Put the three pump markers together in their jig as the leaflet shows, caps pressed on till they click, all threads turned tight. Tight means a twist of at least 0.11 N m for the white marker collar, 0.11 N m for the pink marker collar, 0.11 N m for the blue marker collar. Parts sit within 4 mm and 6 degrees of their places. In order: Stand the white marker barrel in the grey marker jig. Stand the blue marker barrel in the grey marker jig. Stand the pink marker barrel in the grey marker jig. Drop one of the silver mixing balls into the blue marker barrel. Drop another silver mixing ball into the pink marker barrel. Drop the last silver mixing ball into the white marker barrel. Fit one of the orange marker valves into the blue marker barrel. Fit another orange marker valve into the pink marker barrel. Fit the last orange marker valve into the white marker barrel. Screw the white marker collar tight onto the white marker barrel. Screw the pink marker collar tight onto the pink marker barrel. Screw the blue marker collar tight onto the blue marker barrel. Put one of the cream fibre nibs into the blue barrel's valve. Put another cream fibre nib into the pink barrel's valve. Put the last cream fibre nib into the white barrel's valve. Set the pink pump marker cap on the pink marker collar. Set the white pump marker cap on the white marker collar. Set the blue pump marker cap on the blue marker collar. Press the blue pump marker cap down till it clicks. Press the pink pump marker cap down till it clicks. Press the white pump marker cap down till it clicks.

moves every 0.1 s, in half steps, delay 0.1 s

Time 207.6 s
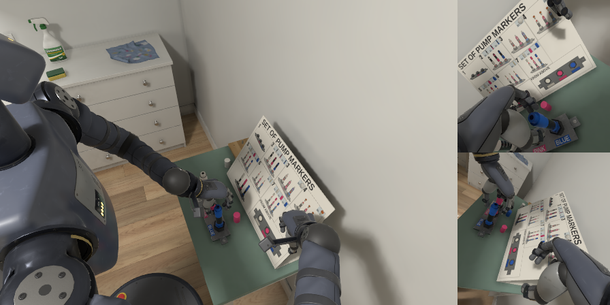C548 R534683337500600500493500600045t515516624i523577625m506577625r490540566l478540560e512617241 L485702373500600500411500455036t515479625i523428625m507428626r490460566l478460559e409674419

hold
L500500500t500494500i500505500m499506499
hold
Lt500495500i500505500m500506500
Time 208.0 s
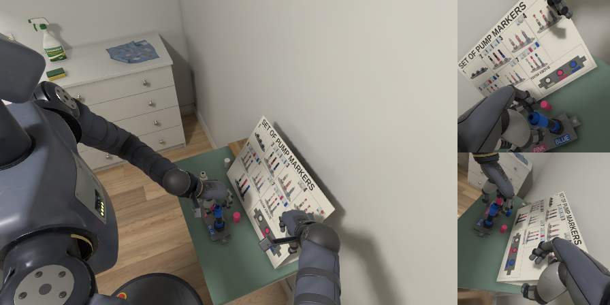C548 R534683337500600500493500600045t515516624i523577625m506577625r490540566l478540560e512617241 L485702373500600500411500455030t515476625i523431625m506431625r490460566l478460559e409674419

Lt500495500i500505500m500505500
Lt500495500i500505500m500505500
Lt500495500i500505500m500505500
Lt500496499i500502499m500502499
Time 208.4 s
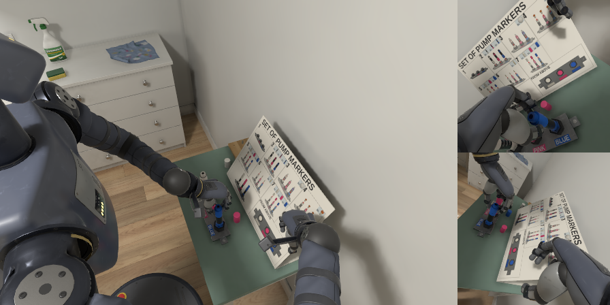C548 R534683337500600500493500600045t515516624i523577625m506577625r490540566l478540560e512617241 L485702373500600500411500455020t515472625i524436626m506436626r490460566l478460559e409674419

Lt501488496i499505498m500505497r500500498l501500499
Lt502480493i499508497m500508496r500500497l501500497
Lt502478492i499510497m499510496
L500500500500510500500t502479493i498511497r500500497l501500498
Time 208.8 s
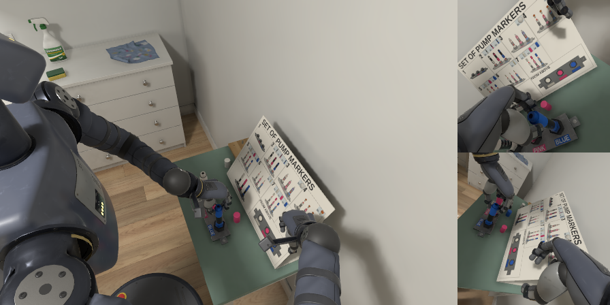C548 R534683337500600500493500600045t515516624i523577625m506577625r490540566l478540560e512617241 L485703373500600500411500455017t515470624i524437625m506437625r490460564l479460557e409674419

L500500500500528500500r500500497l500500498
L500500500500554500500m500510496l500500498e490464559
L497500500500584500500r500500497l500500498
L498500501500604500500
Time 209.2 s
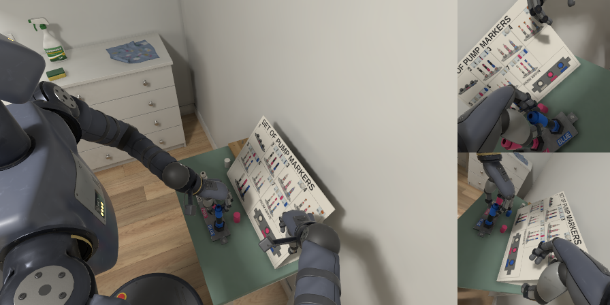C548 R534683337500600500493500600045t515516624i523577625m506577625r490540566l478540560e512617241 L485703373499600501401500483017t515469624i523437625m506437625r490460561l479460555e408670426

L498500501498610501500r500499497l500499498
L500500500498606501500
L499500498498602501500e540420553
L499500498497598500500r500499499l500499498e563408543
